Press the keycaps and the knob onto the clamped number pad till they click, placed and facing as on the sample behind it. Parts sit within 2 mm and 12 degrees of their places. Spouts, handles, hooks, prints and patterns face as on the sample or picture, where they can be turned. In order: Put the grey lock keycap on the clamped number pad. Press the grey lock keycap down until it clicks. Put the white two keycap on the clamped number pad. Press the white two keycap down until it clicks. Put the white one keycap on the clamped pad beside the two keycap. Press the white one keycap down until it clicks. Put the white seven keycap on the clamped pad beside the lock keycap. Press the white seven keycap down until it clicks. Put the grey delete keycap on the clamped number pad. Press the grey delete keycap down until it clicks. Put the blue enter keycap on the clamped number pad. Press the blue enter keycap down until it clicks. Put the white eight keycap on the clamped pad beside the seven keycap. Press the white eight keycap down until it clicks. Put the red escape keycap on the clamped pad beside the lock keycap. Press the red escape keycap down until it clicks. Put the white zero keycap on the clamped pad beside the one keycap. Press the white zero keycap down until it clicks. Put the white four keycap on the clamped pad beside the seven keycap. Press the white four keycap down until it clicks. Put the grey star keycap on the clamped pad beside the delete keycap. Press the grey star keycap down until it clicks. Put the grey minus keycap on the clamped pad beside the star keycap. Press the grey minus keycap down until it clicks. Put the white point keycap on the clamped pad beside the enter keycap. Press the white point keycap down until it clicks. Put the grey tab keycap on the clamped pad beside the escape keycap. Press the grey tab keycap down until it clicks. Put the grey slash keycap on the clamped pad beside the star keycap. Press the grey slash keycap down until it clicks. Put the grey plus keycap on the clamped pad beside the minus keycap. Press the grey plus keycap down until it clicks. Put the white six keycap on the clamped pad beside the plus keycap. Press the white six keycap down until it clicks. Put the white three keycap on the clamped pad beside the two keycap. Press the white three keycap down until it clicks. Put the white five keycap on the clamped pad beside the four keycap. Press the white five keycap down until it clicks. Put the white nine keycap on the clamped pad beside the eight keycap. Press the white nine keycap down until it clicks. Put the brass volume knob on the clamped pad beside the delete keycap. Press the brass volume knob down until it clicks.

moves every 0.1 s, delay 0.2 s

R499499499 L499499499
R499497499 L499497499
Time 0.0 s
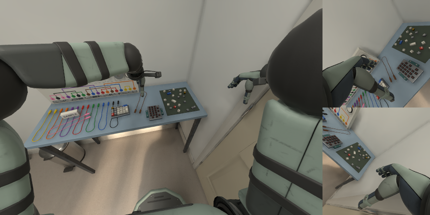C547 R577570334500600500489500599080t513490603i518589604m503590605r489590602e534508269 L477581357500600499511499401081t513510603i518411604m503411605r489410602e445516272

R499490499e500492501 L499491499e500492501
R500481498e500483501 L499482498e500483501
R500474498e501477500 L500474498e501478501
R499473498e501478499 L500472498e501478500
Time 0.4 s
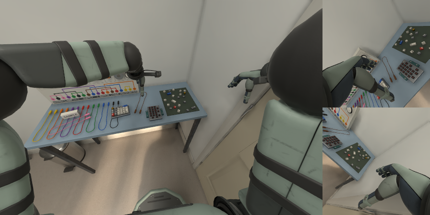C547 R577569334500600500489500599080t513490603i518589604m503590605r489590602e534508268 L476581357500600499511499401081t513510603i518411604m503411605r489410602e446516272

R499475499e500478500 L500474499e501479501
R499478499e500479502 L499478499e500479502
R499478499e500479502 L499479499e500479502
R499480499e500479502 L499480499e500480502
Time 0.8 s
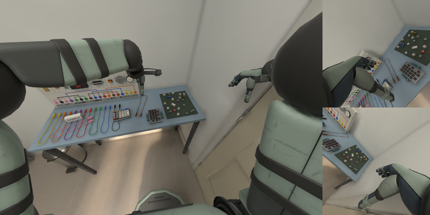C547 R577568334500600500489500599080t513490603i518589604m503590605r489590602e535508268 L477579357500600499511499401081t513510603i518411604m503411605r489410602e446516272

R499484498e499480504 L499484499e500481503
L499493498
hold
hold
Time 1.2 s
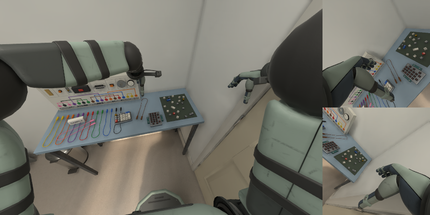C547 R577570333500600500489500599080t513490603i518589604m503590605r489590602e534508269 L477582357500600499511499401081t513510603i518411604m503411605r489410602e446516272

hold
R500498499
B500500501
B503498509
